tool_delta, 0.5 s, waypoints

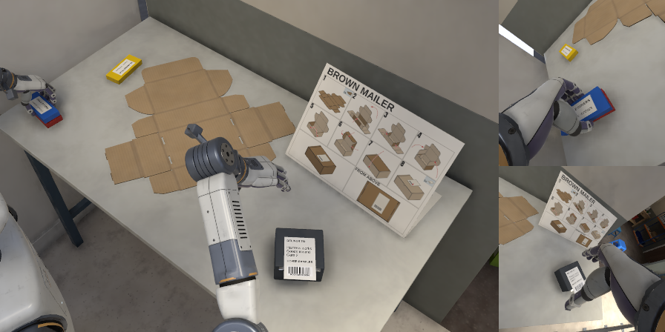R 13 926 657, 0 100 0, 83 0 55, 96, tips 15 -12 123, 21 106 124, 4 106 125, -13 107 122, -28 104 102. L -643 1182 1163, 0 100 0, -72 0 -70, 49, tips 15 -14 124, 21 -78 126, 4 -78 125, -12 -78 121, -28 -74 109. Base. Camera 1219, 0 79 62, 100 0 0

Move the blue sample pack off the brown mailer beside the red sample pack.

R500500500 L500500500500500500513t500509500i500490500m500491500r500491500l500488500 B500500500
